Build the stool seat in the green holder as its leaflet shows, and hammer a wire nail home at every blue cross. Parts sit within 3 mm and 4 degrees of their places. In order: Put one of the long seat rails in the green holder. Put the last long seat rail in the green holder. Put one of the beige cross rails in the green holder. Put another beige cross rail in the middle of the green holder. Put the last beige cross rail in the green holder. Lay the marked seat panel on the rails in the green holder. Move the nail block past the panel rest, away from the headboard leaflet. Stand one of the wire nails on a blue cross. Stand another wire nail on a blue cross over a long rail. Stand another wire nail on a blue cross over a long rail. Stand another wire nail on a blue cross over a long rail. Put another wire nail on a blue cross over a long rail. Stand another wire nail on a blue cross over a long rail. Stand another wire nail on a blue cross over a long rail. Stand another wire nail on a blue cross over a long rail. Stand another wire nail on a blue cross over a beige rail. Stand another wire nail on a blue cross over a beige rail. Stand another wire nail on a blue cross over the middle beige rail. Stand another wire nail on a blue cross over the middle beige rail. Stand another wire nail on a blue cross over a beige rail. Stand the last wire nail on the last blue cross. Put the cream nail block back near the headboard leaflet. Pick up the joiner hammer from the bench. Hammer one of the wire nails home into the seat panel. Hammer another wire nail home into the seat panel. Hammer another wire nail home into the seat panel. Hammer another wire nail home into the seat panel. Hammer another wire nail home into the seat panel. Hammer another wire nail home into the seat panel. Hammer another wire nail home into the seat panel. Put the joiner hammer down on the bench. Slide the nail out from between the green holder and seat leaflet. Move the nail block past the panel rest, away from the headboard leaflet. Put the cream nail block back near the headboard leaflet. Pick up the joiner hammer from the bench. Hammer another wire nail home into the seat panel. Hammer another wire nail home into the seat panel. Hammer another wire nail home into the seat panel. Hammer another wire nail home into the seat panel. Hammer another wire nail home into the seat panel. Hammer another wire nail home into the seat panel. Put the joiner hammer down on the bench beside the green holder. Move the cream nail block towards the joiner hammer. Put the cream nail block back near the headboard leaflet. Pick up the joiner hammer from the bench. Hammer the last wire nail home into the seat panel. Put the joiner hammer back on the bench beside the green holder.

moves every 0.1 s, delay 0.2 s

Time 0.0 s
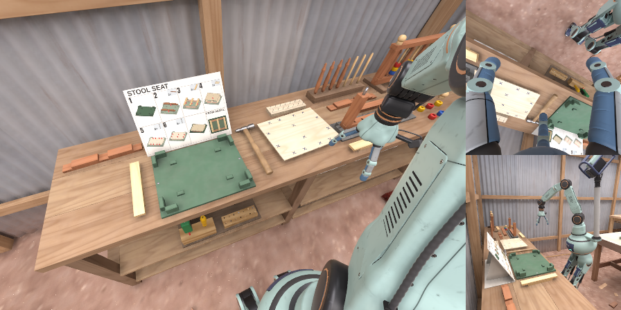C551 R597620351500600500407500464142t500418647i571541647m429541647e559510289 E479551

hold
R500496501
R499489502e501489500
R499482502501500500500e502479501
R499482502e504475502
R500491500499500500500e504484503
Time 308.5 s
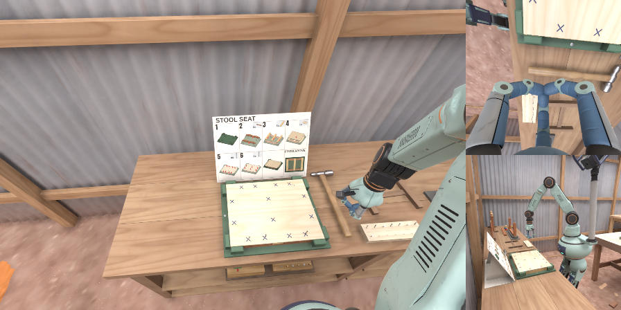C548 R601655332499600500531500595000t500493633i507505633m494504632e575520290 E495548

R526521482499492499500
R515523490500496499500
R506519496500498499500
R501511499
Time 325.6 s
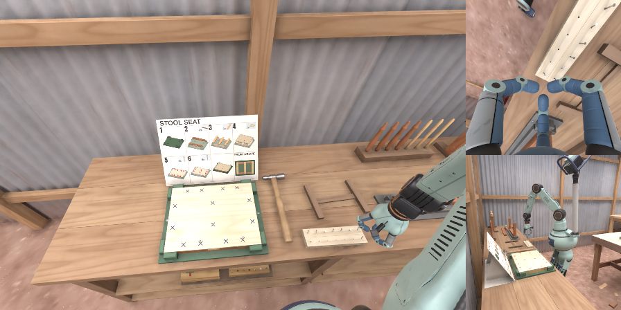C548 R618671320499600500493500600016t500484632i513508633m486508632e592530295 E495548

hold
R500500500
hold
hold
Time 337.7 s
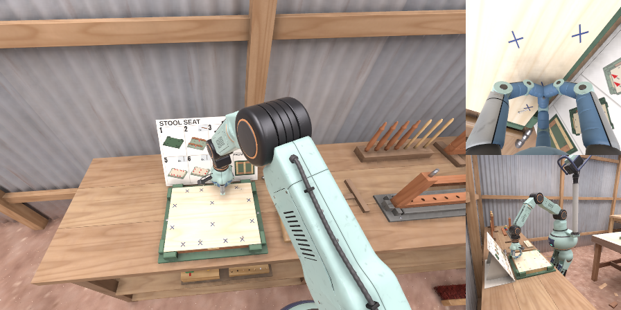C548 R487681370499600501491499600000t500495629i505504630m494503630e516555319 E495548

R502519499
hold
hold
Ri478486479
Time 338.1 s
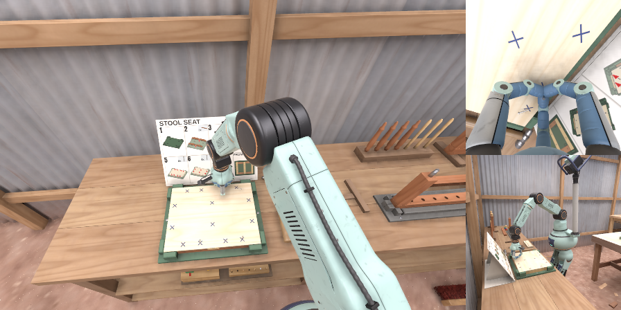C548 R487683370500600501491499600000t500495630i505504630m494503629e516555318 E495548

hold
hold
hold
hold
hold
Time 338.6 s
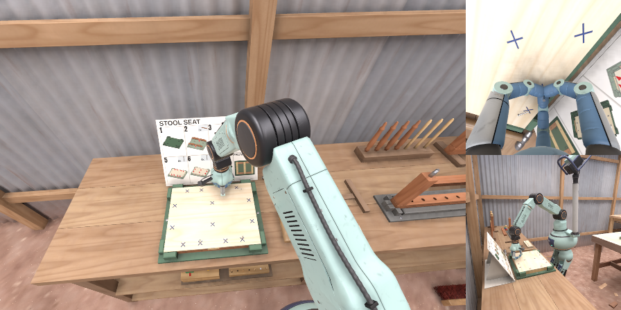C548 R487682370499600501491499600000t500495629i505504629m494503629e516556319 E495548

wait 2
R501514499
R501515499
hold
R501516499
hold
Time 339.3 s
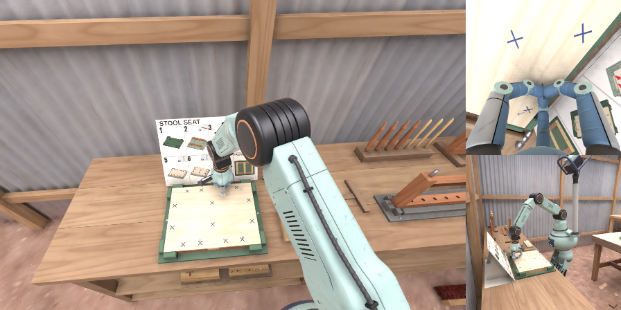C548 R487682370499600501491499600000t500495629i505504629m494503629e516555319 E495548

hold
hold
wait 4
R501517499
hold
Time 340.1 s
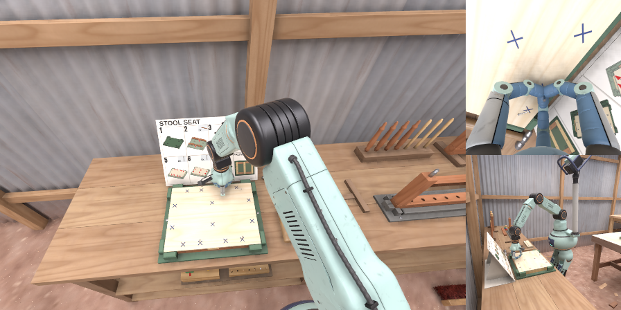C548 R487682370499600501491499600000t500495629i505504629m494503629e516555319 E495548

R501518498
hold
hold
R501519498
hold
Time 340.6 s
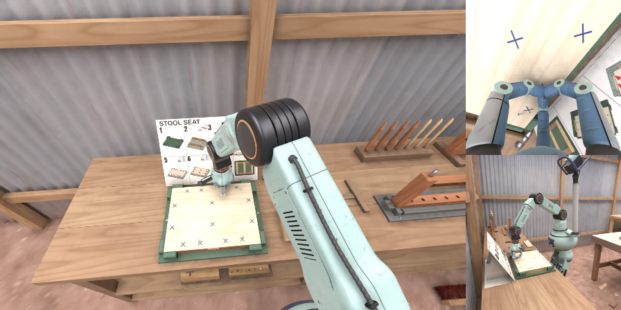C548 R487682370499600501491499600000t500495629i505504629m494503629e516555319 E495548

hold
Rm521492482
hold
hold
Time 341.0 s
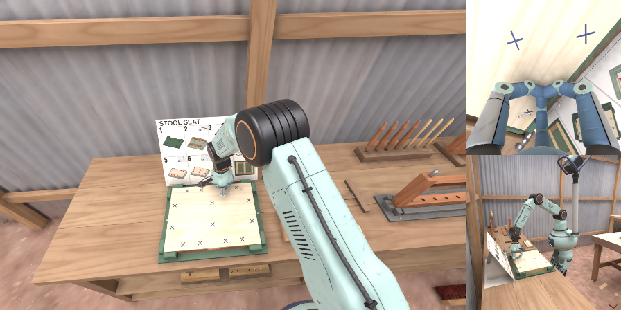C548 R487683370499600501491499600000t500496629i504503628m494500628e516556319 E495548

hold
hold
R501511499
R500508499
R500504499
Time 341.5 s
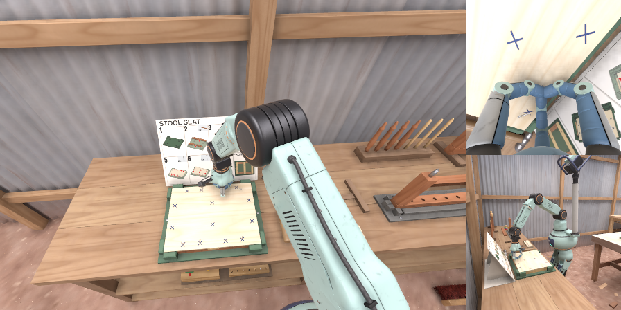C548 R487683370499600500491499600000t500496629i504504629m493500628e516556319 E495548

R500501499
R500500499t500515487
R500498499m523491480
R500495500t500516486i479486477
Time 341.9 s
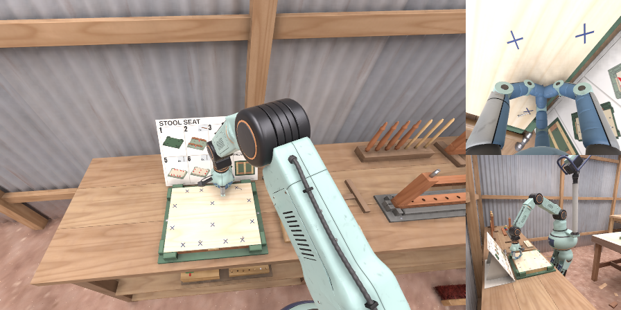C548 R488683369500600500491500600000t500495630i503504630m492500629e516556318 E495548

R500492500
hold
Ri480485477
hold
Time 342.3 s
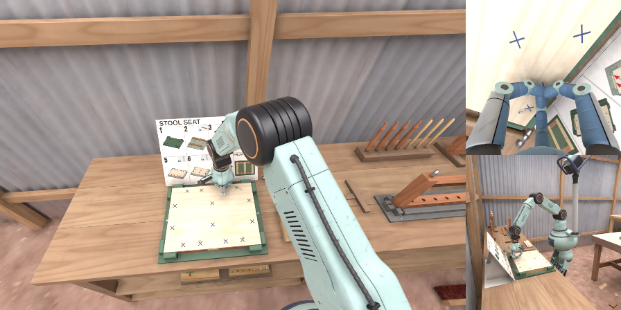C548 R488680369500600500491500600000t500495631i503505630m492500629e516554317 E495548

R500498500t500515486i480486478
R500491500t500512490i484489484m519494485
R501484501t500509491i486491486m516495487
R503480503t500503495i494495492m509499493
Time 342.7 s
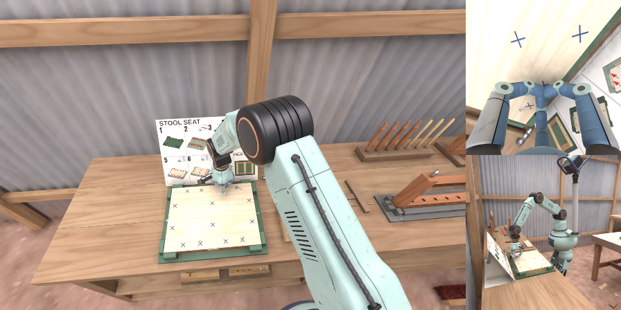C548 R488679369500600500491500600000t500495631i503505630m492500629e517553317 E495548

R505480505t500492500i505502499m498506500
R505482506t500487502i512506502m492510503
R504486505m492510504
R503492502m494506503
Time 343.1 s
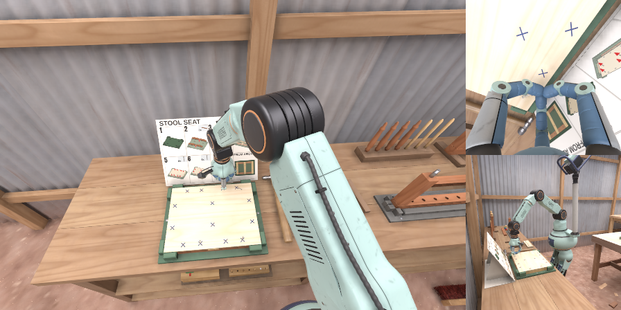C548 R489670371500600500491500600001t500491630i505505629m491502629e519549315 E495548

Rt500498501
Rt500501500i501500501m500500501
hold
Ri500499501m501499500
Ri500499500
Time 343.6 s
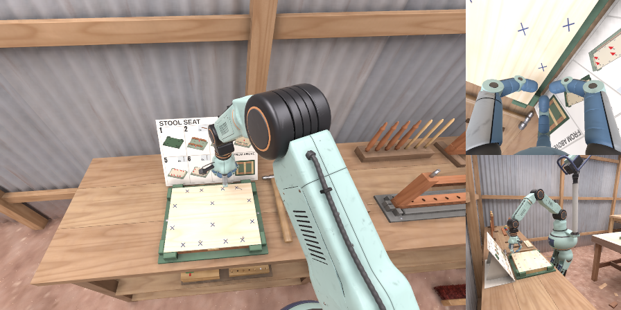C548 R490667372500600500491500600020t500482632i515510633m485510633e520547314 E495548

Ri500499500m501499500
Rt500501500
R500498499t500491500i508503500m492503500
R500490495t500484503i518510506m482510506
R500479490t500478511i527515514m476513512
R501466488t500466513i531518512m468519512
R507460490499502499500t500464510i534519507m469518508
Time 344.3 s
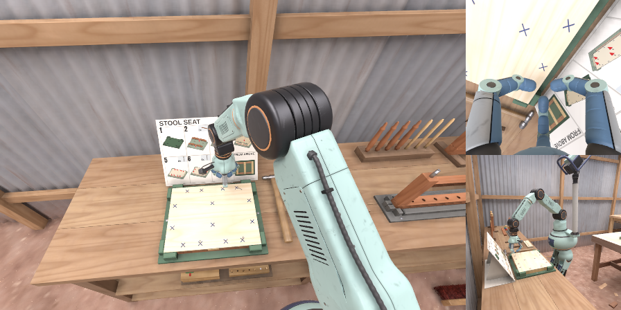C548 R490665371500600500491500600033t500475633i521512634m479512634e520545313 E495548

R522464498497508498500t500460504i528516502m470517503
R538475505495514497500i521512500m478512500
R551489509493518495500t500485499m487507499
R558499509492521494500
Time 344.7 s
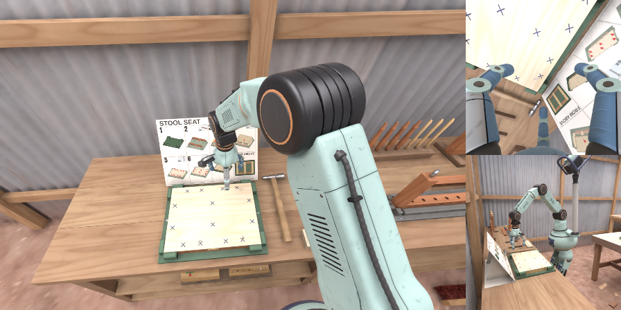C548 R494650368501600499496501600119t500433647i560534647m442534647e525535307 E495548

R560503506491522494500
R560502503492522494500
R560502500492522494500
R561501497492522494500
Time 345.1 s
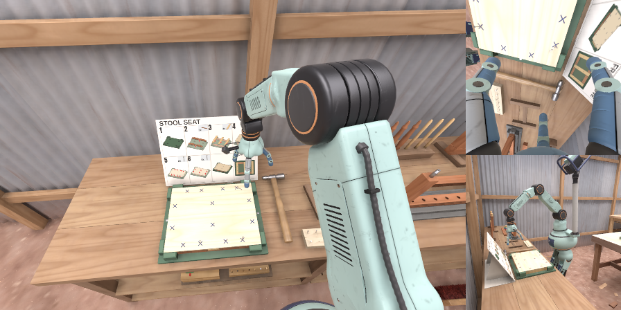C548 R519648371506599486526512596142t500418646i571541647m429541646e535536311 E495548

R561499494492522493500
R559498492491523493500
R559499488491523494500
R553503488492520494500
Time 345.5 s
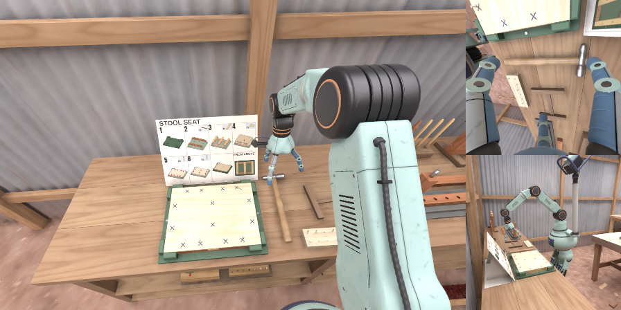C548 R545648369507596472558519580142t500418646i571541647m429541646e547539315 E495548

R538517491494515495500
R522527495496509497500
R509527498
R502520500
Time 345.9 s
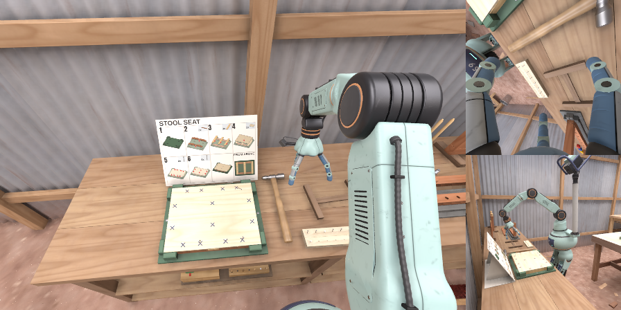C548 R567650365504591460580521556142t500418646i571541647m429541646e558544319 E495548

R500510500
hold
hold
hold
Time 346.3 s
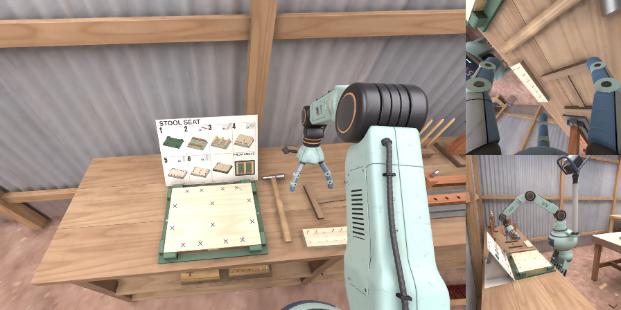C548 R570659364504590458582521553142t500418646i571541647m429541646e560549322 E495548

R500500500
hold
B500503500
B500508500
B500513500
B500517500
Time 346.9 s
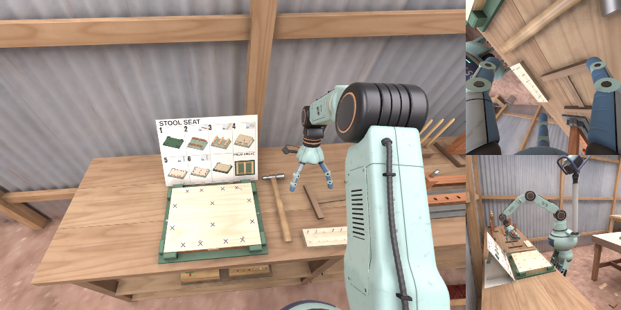C548 R570659364504591458582521553142t500418646i571541647m429541646e560549322 E495548

B500521500
B500524500
B501528500
B501531500
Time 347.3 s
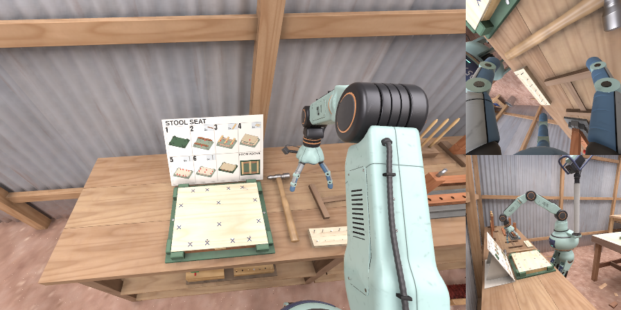C548 R570659364504591458582521553142t500418646i571541647m429541646e560549322 E495548

B500534500
B500535499
B500536499
B500536500
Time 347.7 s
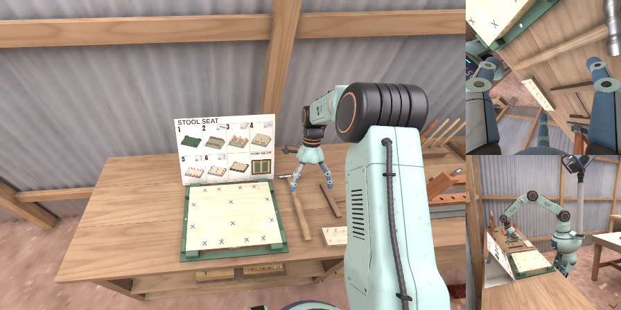C548 R570659364504591458582521553142t500418646i571541647m429541646e560549322 E495548

B501537500
B501537500
B500535500
B500533500
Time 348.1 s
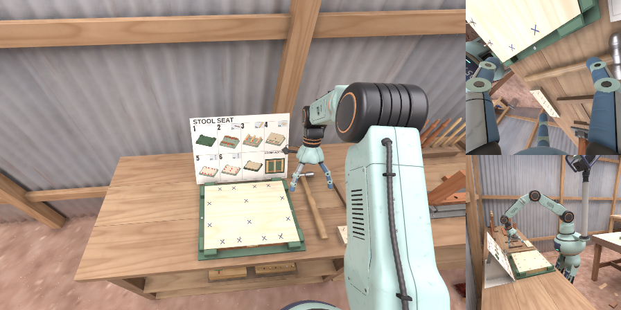C548 R570659364504591458582521553142t500418646i571541647m429541646e560549322 E495548

B500531500
B500529500
B501525500
B501521499
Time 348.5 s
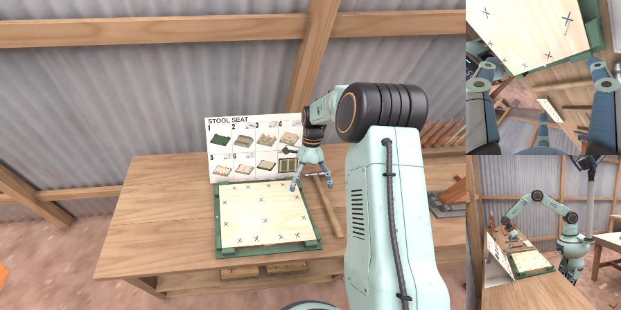C548 R570659364504591458582521553142t500418646i571541647m429541646e558549322 E495548

B500517499
B500513500
B500508501
B500504500
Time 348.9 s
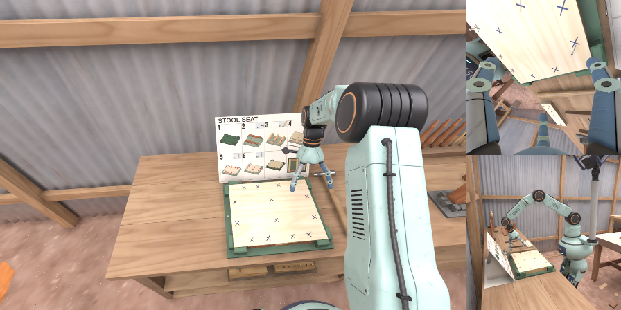C548 R570659364504591458582521553142t500418646i571541647m429541646e560549322 E495548

hold
hold
hold
hold
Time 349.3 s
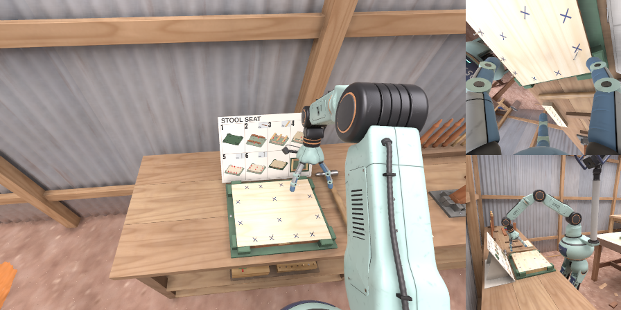C548 R570659364504591458582521553142t500418646i571541647m429541646e560549322 E495548

R500508505
R500517509
R499522512
R499522513
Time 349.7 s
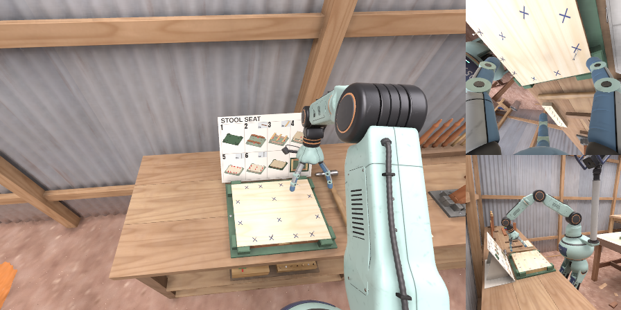C548 R570660365504591458582521553142t500418646i571541647m429541646e560550323 E495548

R500521511
R500518509
R500510505
hold
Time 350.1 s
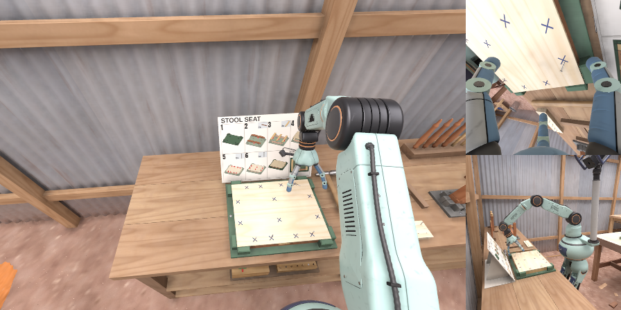C548 R570669370504590457582521553142t500418646i571541647m429541646e560560328 E495548

R500500500
hold
hold
R499504502
R498508504
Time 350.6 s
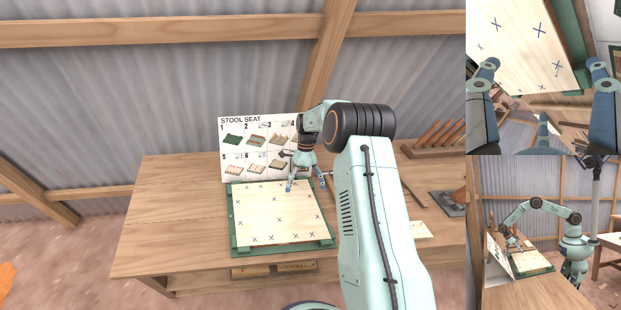C548 R570672371504591458582521553142t500418646i571541647m429541646e560563329 E495548

R497509504
R498509504
R498509503
R499508502
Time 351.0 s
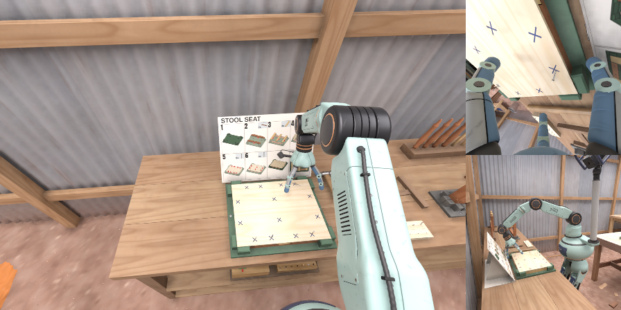C548 R569675373504591458582521553142t500418646i571541647m429541646e560566330 E495548

R499507500
R500506498
R500504499i502502499
Ri503502498
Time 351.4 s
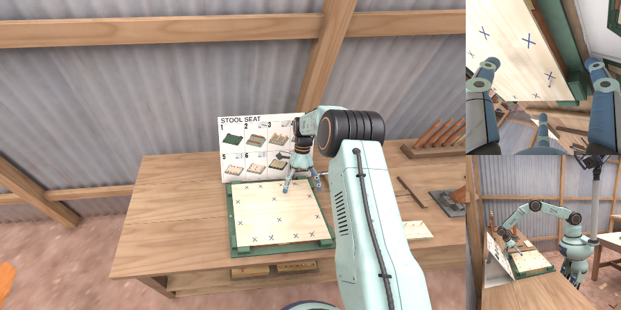C548 R568678373504591458582521553142t500418646i569540648m429541646e560569331 E495548

hold
Ri504503498
Ri504502498
Ri504502498
hold
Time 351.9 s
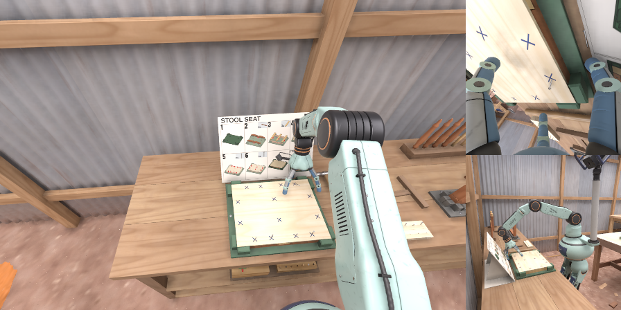C548 R568679373504591458582521553142t500418646i569540647m429541646e560569331 E495548

R500501500i504502499
hold
R500502499i504502499
R500503499
R500503500
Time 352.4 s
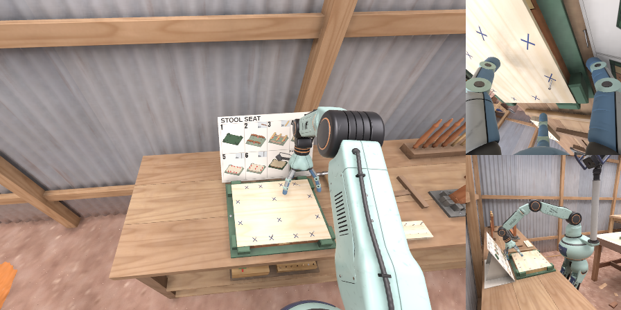C548 R568679373504591458582521553142t500418646i571541647m429541646e560569331 E495548

R500503500
R500502499
R500503499
R500499501
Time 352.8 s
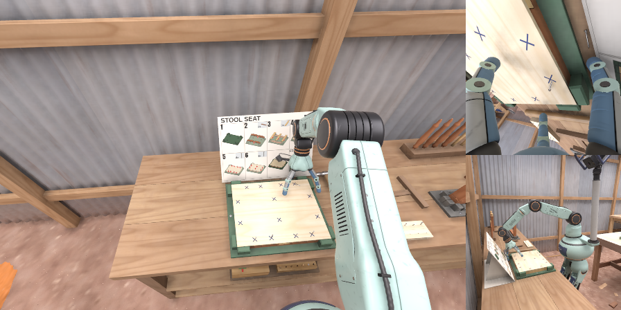C548 R569680373504591458582521553142t500418646i571541647m429541646e560569331 E495548

R500499501
hold
hold
hold
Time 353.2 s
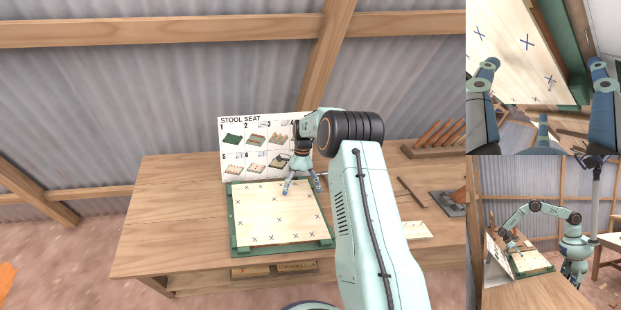C548 R569680373504591458582521553142t500418646i572542647m429541646e560569331 E495548

Ri501501498
R499500500
R497500499i501500499
R494500499
R493500499i500499501
R493501499i499499501
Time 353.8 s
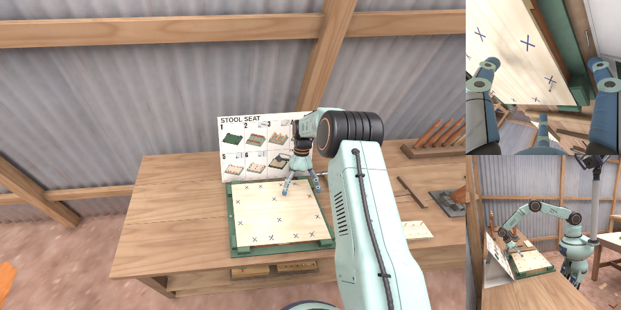C548 R568680372504591458582521553142t500418646i572542645m429541646e560569331 E495548

R492501499
R490500498
R489499499
R490500499
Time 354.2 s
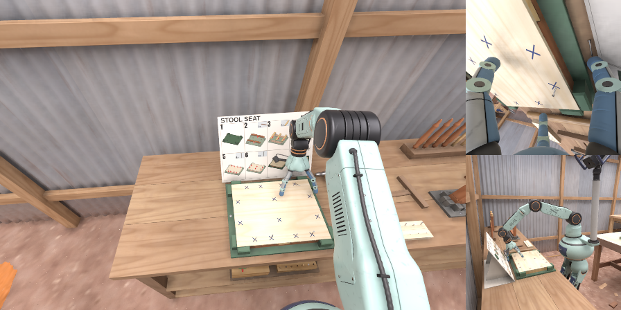C548 R565680372504591458582521553142t500418646i572541646m429541646e558569331 E495548

R490500499
R490500499
R490500500
R490500500
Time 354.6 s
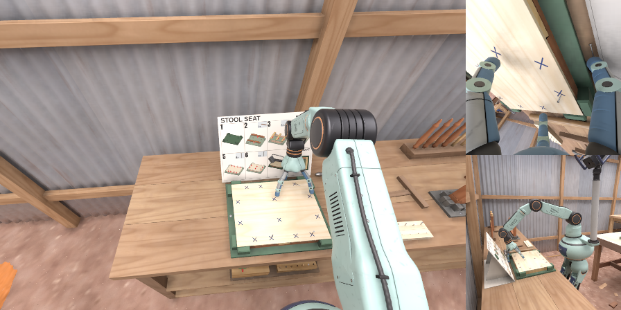C548 R560680371504591458582521553142t500418646i572541646m429541646e555568331 E495548

R489500499
R490500499
R490500499
R492500499
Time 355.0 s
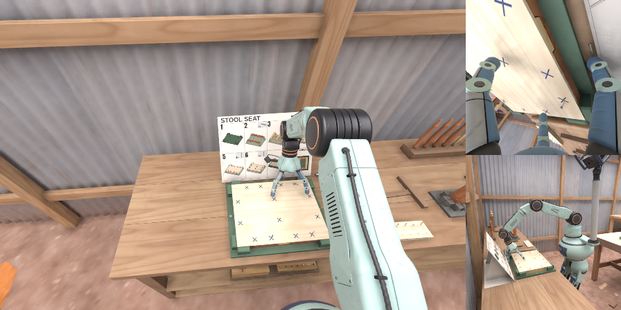C548 R556680371504591458582521553142t500418646i572541646m429541646e553567331 E495548

hold
hold
hold
hold
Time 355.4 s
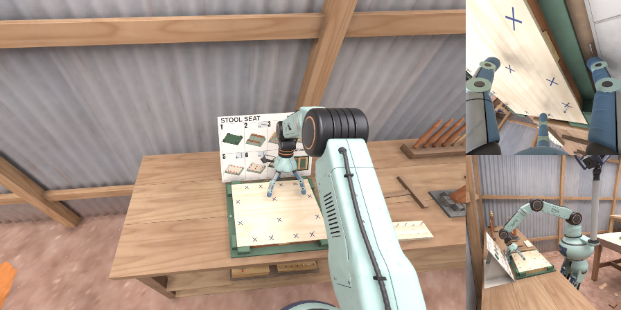C548 R553680371504591458582521553142t500418646i572541646m429541646e551567331 E495548

hold
R492500499
R485500499
R482500499
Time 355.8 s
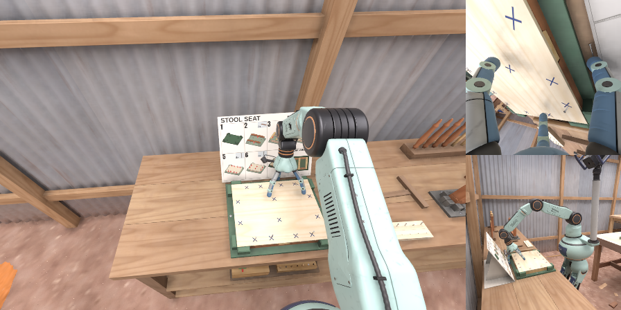C548 R553680371504591458582521553142t500418646i572541646m429541646e551567331 E495548

R482500498
R482500498
R482500499
R482501499
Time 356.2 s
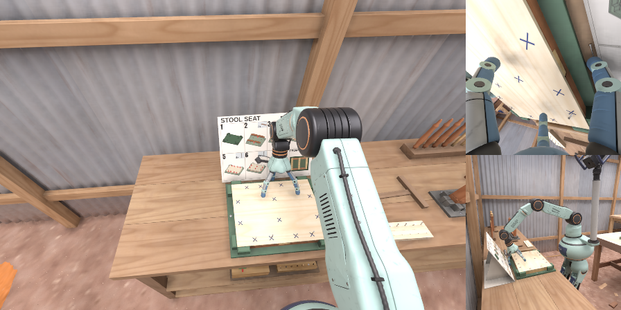C548 R545680370504591458582521553142t500418646i572541646m429541646e547567330 E495548

R482501498
R482501498
R482501498
R482500498
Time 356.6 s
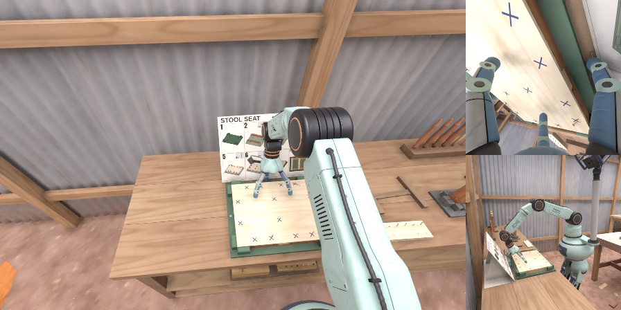C548 R537680369504591458582521553142t500418646i571542646m429541646e543567330 E495548

R482500498
R482501498
R482501499i500499500
R482501499
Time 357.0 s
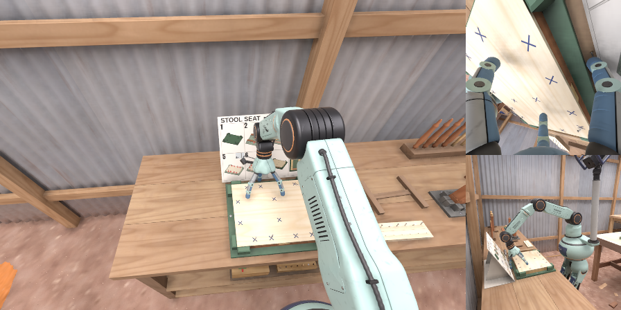C548 R530680368504591458582521553142t500418646i571541646m429541646e539567330 E495548

R482500498
R482500498i502498500
R484501499
R491501499
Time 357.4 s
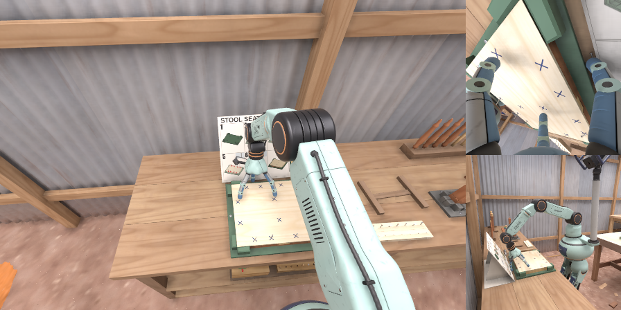C548 R523680368504591458582521553142t500418646i570542646m429541646e534567329 E495548

hold
hold
hold
hold
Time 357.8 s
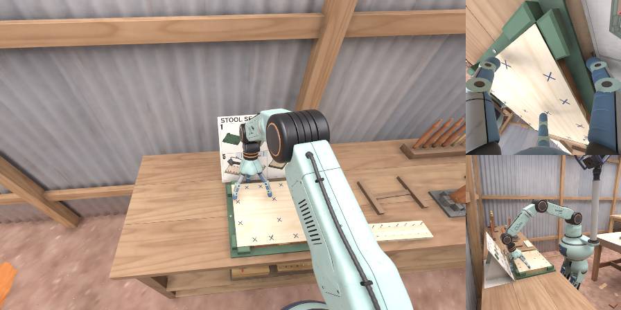C548 R517680367504591458582521553142t500418646i571541647m429541646e532568329 E495548

R493500500
R485500499
R482501498
R482501498
R483501499
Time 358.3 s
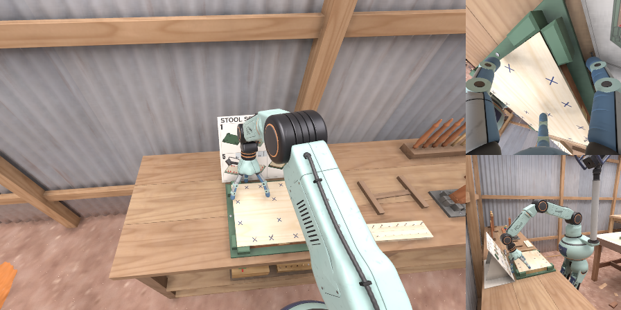C548 R514680367504591458582521553142t500418646i571540647m429541646e530568328 E495548

R482501499
R482501498
R482501498
R482501498i503500500
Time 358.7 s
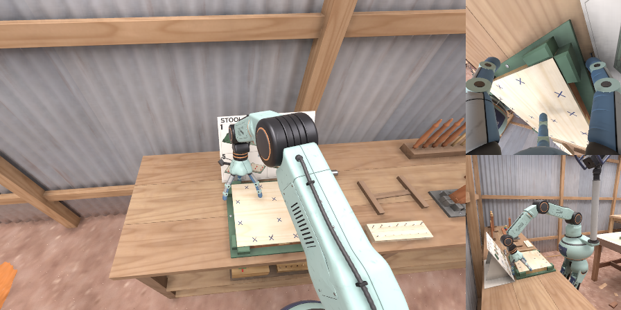C548 R506680366504591458582521553142t500418646i570541647m429541646e526570328 E495548

R482501499
R482501499
R482501498
R482501498
